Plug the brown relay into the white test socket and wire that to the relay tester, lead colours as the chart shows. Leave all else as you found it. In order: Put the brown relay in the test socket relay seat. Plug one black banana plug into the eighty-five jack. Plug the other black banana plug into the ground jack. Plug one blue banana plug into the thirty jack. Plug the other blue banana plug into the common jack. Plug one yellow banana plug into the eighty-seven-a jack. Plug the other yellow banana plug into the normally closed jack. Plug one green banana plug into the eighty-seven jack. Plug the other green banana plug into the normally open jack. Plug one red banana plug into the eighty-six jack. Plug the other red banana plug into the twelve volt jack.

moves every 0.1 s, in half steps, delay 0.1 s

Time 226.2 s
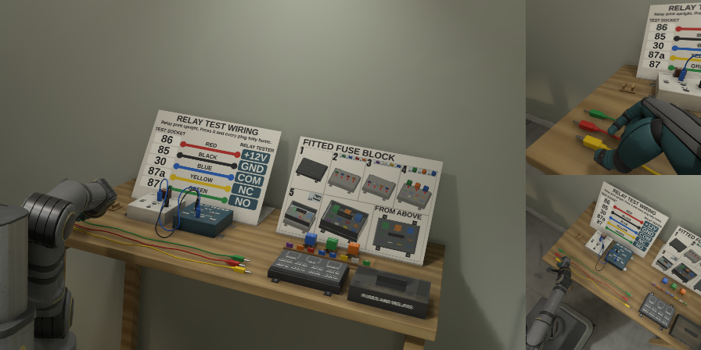C516 R393655625436574521531500595013t513521604i513558605m505537562e413610512

R476526514t499503500i499497500
R486520507t499503500i499497500
Rt500503500i500496500
Rt500504500i500496500
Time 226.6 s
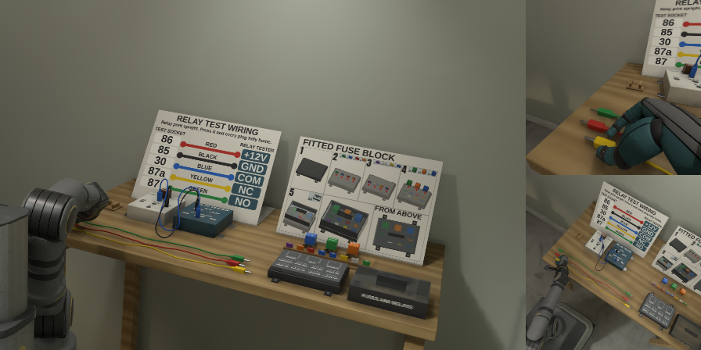C516 R388658628436574521531500595007t513526604i513554605m505537562e412608516

R502498500i500496500
R505480503500498494500t500504500i501496500
R510458509502496486500t500503499i500496499
R520436518501490471500t501513495i502487495m500500498
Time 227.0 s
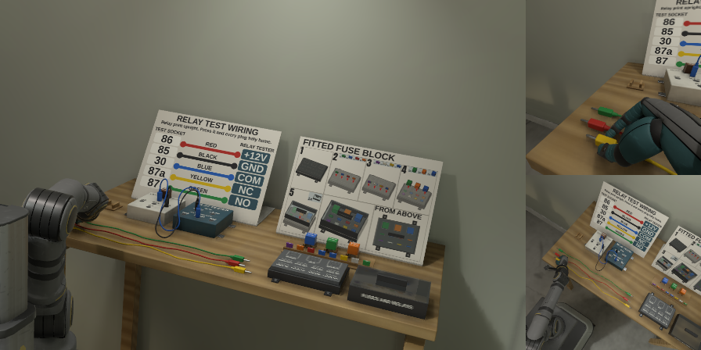C516 R388658628436574521531500595002t513529605i513551606m505537562e412608516

R530422528503484457500t503522490i504479490m500500497
R539418535504478445500t503525488i505477488
R545420540505476439500i505477488m500500497
R552432546504476437500t503524489
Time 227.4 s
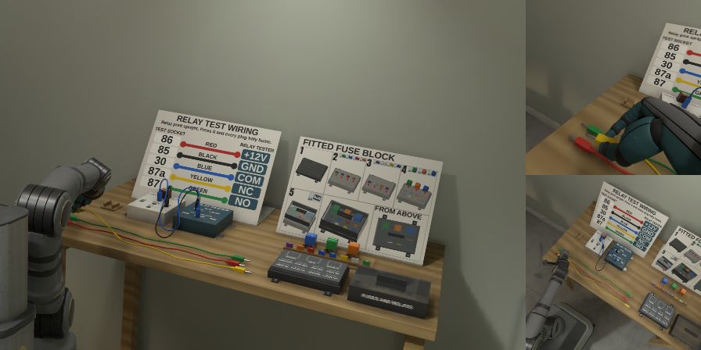C516 R393646631453586518522492597000t513531604i513549605m505537560e409607519

R559444552504476437500m500500497
R564458556505476439500
R570470559505476439500
R575478562506476437500m500500498
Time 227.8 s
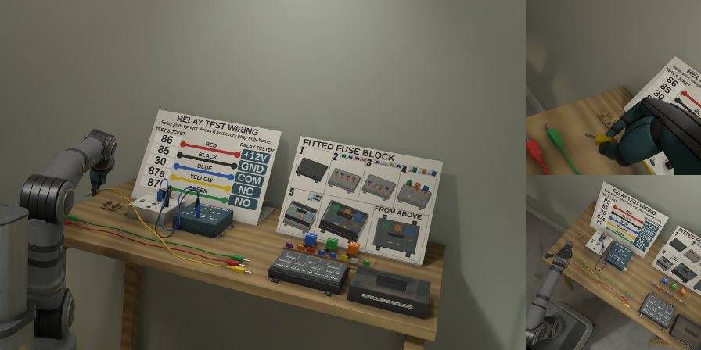C516 R403636640486598515503485599000t513531604i513549605m505537557e407605529

R576482565506476437500
R577484563506476437500
R577486563506476437500m500500498
R577490561506476437500
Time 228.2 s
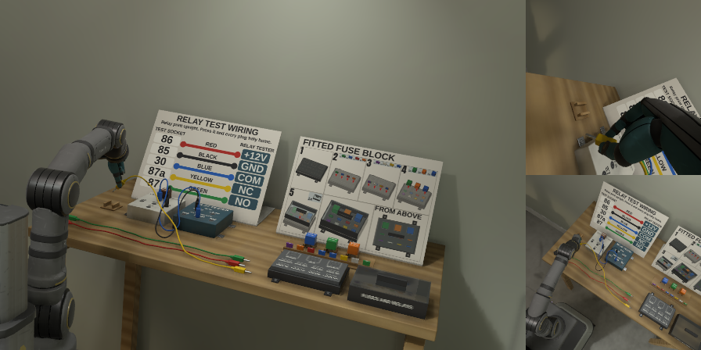C516 R417633651520596519482485597000t513531604i513549605m505537555e406605541

R574498558506476437500
R562520549505478439500
R550542538504480443500
R533554523504482453500
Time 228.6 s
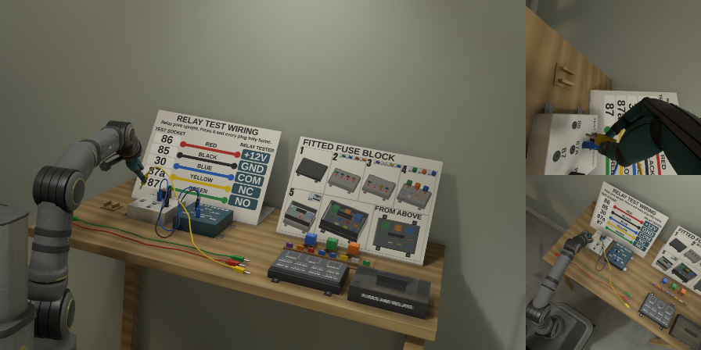C516 R431632661550582526464492593000t513531604i513549605m505537554e406607549

R519552513504486468500
R509536504503492482500
hold
hold
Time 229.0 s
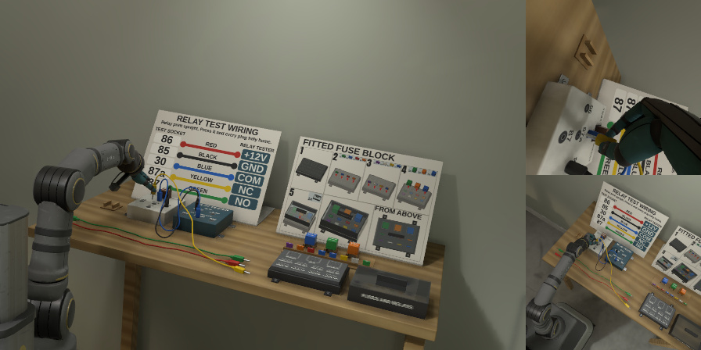C516 R436640665565568533455500589000t513531604i513549605m505537554e406607550

hold
R502500500500500500500
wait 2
R504502501503500497500
R506506501508500494500
R506510501508500492500
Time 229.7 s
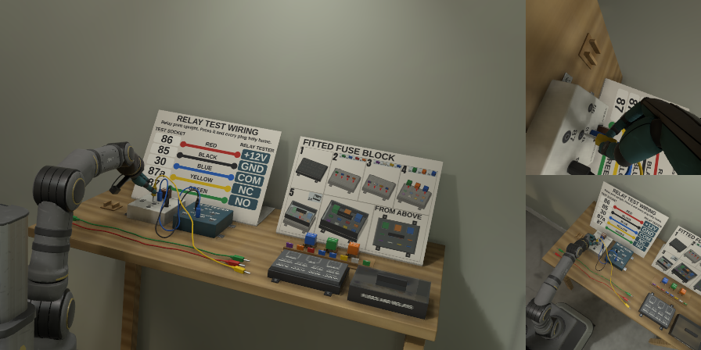C516 R436641665566567534455500589000t513531604i513549605m505537554e406607549

R504510501
R500512500
R500514500
R500512500
